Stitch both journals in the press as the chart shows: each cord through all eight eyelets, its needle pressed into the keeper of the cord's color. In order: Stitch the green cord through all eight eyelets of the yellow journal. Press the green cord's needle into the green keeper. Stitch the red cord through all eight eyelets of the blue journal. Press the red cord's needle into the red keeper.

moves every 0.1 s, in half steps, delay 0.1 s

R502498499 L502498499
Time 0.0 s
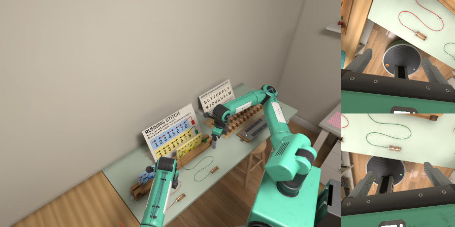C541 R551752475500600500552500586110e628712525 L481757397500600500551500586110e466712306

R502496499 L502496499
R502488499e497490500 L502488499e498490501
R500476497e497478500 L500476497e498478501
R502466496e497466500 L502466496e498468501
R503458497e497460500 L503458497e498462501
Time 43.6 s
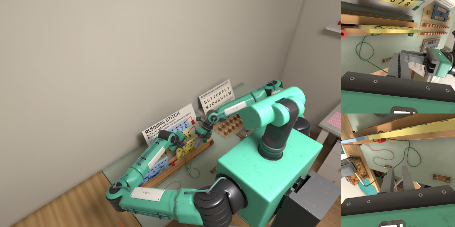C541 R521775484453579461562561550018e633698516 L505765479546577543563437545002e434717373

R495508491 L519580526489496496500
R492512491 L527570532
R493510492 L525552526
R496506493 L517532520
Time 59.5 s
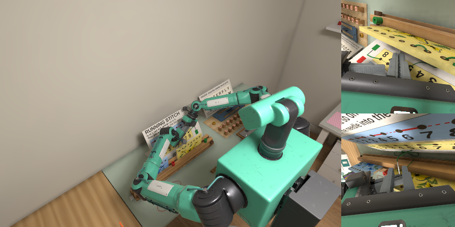C541 R501779515452579461561562550018e613705515 L505785504547579538439561450003e455734393

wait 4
R496506493
R491516487
R487522485499500498500
R487522485
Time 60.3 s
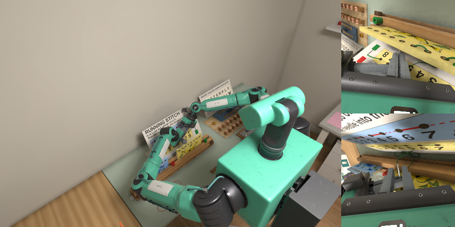C541 R499781513452579461561562550018e612706515 L505785504547579538439561450003e455734393

R491514489
R495506491
hold
hold
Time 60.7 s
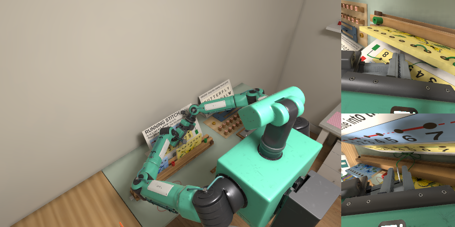C541 R498784512453579461562561549018e609709514 L505785504548579538439561450003e455734393

R502498499502500499482
hold
hold
hold
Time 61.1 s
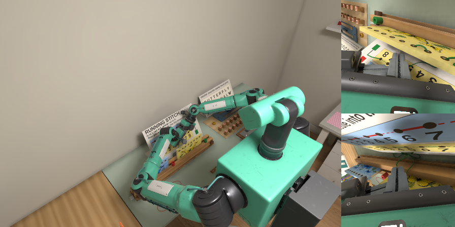C541 R498784512453579461562561549003e609708514 L505785504547579539439561450003e455734393

L502498496500500500515
hold
hold
hold
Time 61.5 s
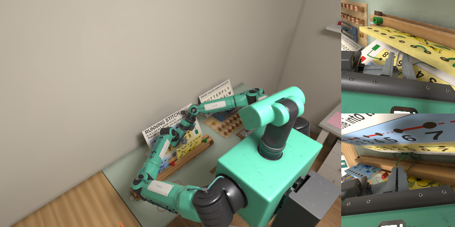C541 R498784512453579461562561549002e609708514 L505785504547579539439561450018e455734393

hold
hold
L492486491
R500498494 L484472485
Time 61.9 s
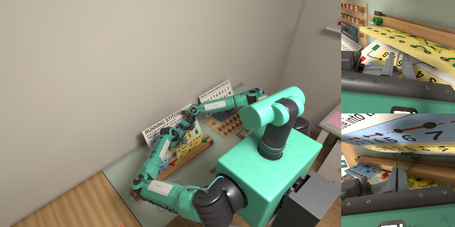C541 R498784512453579461562561550002e609708514 L505785504547579539439561450018e455734393

R502496490 L475452471499502498500
R507496486 L476442457
R514496480 L501456443
R521498472 L536486437
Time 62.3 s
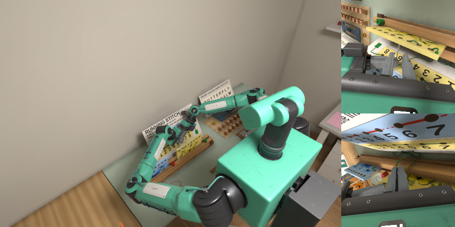C541 R499784510453579461562561549003e610708514 L501775497548579538439561450018e449731387

R525498468e518494503 L550516463
R526496469e521492503 L546536495
R523498475498500501500e520496501 L537546513
R517500480 L527540516
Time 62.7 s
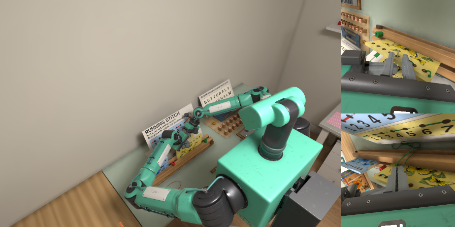C541 R504784504453579462562561550003e615706515 L511780491548579538439561450018e448734383

R510498484500500500500 L515524511
R505498490 L505512503
L502502499
hold
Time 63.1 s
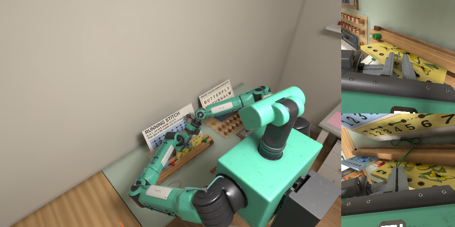C541 R506784502453579461562561549003e618706515 L513785493548579538439561450018e452737386

R500498497 L502498499500500500482
hold
hold
hold
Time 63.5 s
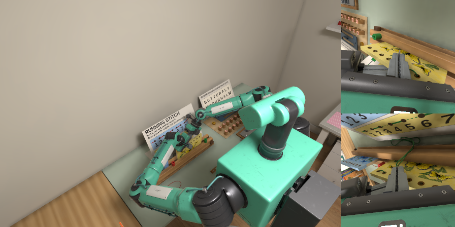C541 R506784502453579461562561549003e618706515 L514785494548579537439561450003e453737386

hold
hold
hold
R500498497500500500515
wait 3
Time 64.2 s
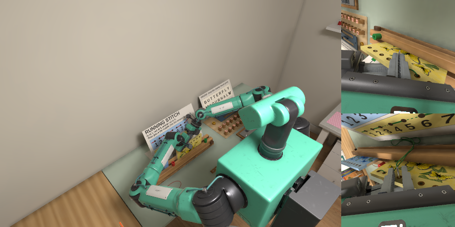C541 R506784501452579461562561549018e618706515 L514785494548579537439561450002e453737386

R504492499 L505496490
R510482505 L514496477
R518468511 L530494461502498499500
R524458516 L542488448500498497500e488506474
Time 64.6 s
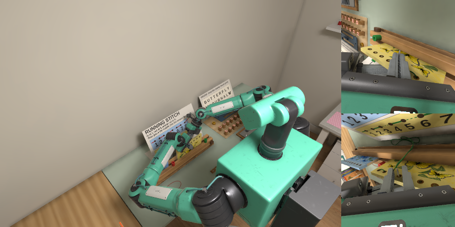C541 R507783502452579461562561549018e619705515 L515785492548579538439561450002e452737385

R529456515 L541466443498494489500
R526462509 L529430451496488477500
R523474499 L513408460494484468500
R522482495 L498400467494482466500
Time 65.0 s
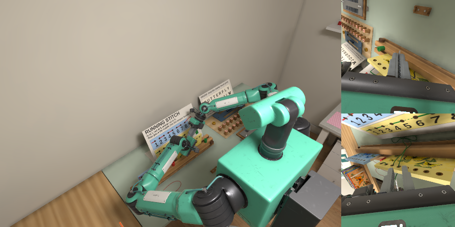C541 R512774505452579461562561549018e626701516 L523777481553575540448565446003e448738378

R521488490 L482398476495482467500
R521494487 L466396482497484469500
R523498483 L456396485495484470500
R523500480 L450396488495484470500
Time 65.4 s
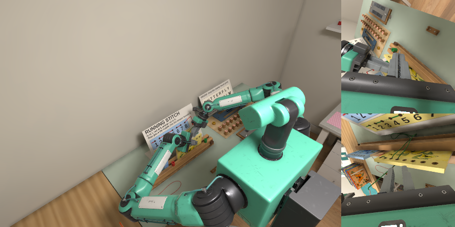C541 R517772504452579461562561549018e631699516 L519755476564563545473573437003e443736369

R521500482 L448396489495484470500
R521500482 L451398489495484470500e479478473
R521500482 L451398489498484470500e481476474
R523500480 L451398489498484470500
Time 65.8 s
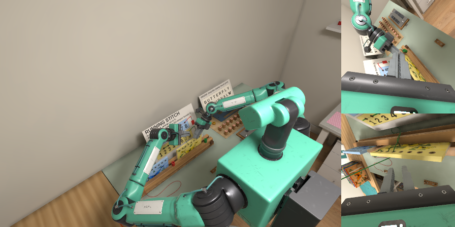C541 R522772501452579461562561549018e636699515 L508732474570549551498573432003e437731362

R523502480 L454394489495484470500
R523502480 L461392491495484470500
R524502479e514494498 L466392495495482470500
R524502479 L470388496495482467500e485472497
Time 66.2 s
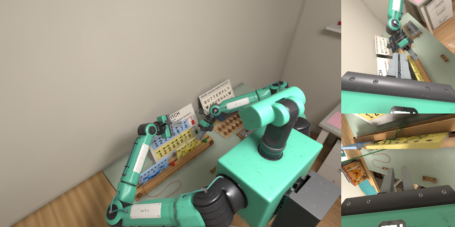C541 R527773497452579461562561549018e641698514 L498710472573535559523568431003e434726358

R520500483501500502500 L477386498495482467500e484470500
R514500488 L486384499497482469500e488468510
R506500492 L496384501497482469500e489462518
R502502496 L502384506495482467500e487458519
